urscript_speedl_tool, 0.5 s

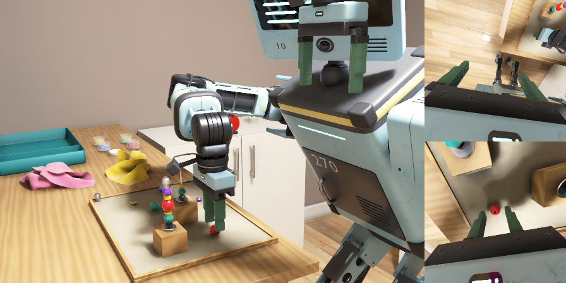R -7 402 859, 1 100 0, -43 0 90, 41. L 189 83 698, 0 100 0, -43 0 90, 110. Base. Camera 445, -1 25 97, 100 3 0

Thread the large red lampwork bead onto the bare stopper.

speedl(in_tool([0.000, 0.000, 0.025, 0.00, 0.00, 0.00]), a=5) # right
rq_move(160) # right
speedl(in_tool([0.000, 0.000, 0.000, 0.00, 0.00, 0.00]), a=5) # left
rq_move(0) # left
set_base([0.000, 0.000, 0.000])
